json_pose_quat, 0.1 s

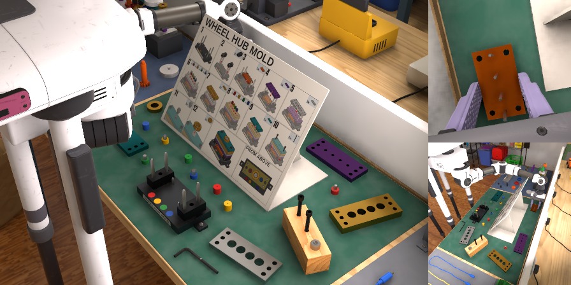R 759 209 898, 0 -28 -96, -100 -1 0, 49. Base. Camera -156 -867 1861, 47 61 -64, 79 -61 0
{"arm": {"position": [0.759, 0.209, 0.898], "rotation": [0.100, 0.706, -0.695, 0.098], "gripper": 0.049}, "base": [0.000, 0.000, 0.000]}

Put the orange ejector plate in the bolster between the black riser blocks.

{"arm": {"position": [0.759, 0.209, 0.920], "rotation": [0.100, 0.706, -0.695, 0.099], "gripper": 0.040}}
